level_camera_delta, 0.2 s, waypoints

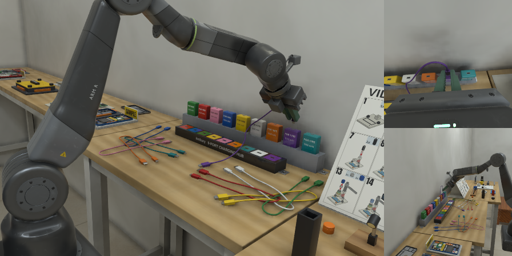R 300 241 935, 52 71 48, 68 0 -74, 11. Base. Camera 385, 1 29 96, 100 -4 0

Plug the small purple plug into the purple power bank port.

R503505502500500500489 B500500500
